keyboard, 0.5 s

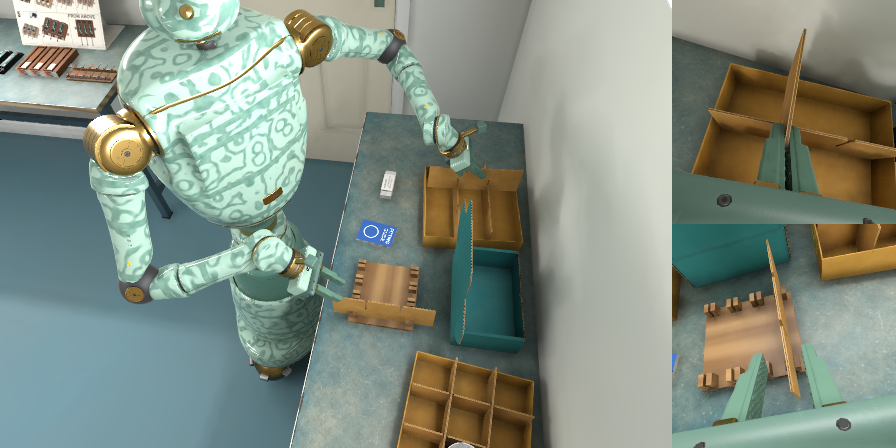R -57 984 525, 73 67 -13, -19 1 -98, 33. L 349 989 882, 67 74 -8, -12 0 -99, 2. Base. Camera 1123, -5 81 59, 100 6 0

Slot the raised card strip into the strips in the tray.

L> f13 x2
